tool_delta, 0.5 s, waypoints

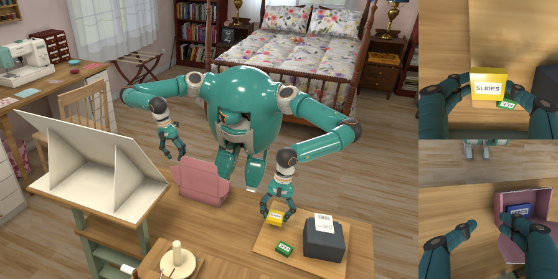R -142 746 1082, 24 96 -12, 88 -27 -40, 37, tips 0 -28 145, 12 26 147, -12 26 147. L 249 818 807, -7 98 -16, 92 0 -40, 51, tips 0 34 145, 12 -34 146, -12 -34 147. Base. Camera 884, 0 52 85, 100 -1 0

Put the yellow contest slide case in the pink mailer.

R500500500t500500500i500500500m500500500 L587343460500503500485t500487497i500509499m500510498 B500500500
